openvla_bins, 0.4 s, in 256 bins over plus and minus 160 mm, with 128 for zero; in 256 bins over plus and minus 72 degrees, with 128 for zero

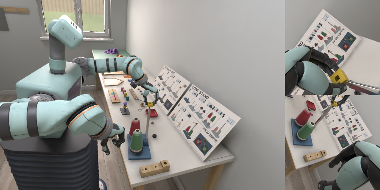R -90 165 519, -8 88 46, 67 -29 68, 18, tips 13 18 104, 13 61 105, 5 37 62. L 39 39 827, -8 89 46, -99 0 -17, 21, tips 14 -22 104, 21 -55 105, 5 -56 104. Base. Camera 701, 8 -89 -46

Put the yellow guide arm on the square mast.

128 128 128 128 128 128 58 128 128 128 128 128 128 128 128 128 127 135 132 128 128 128 19 128 128 128 128 128 128 128 128 128 128 128 128
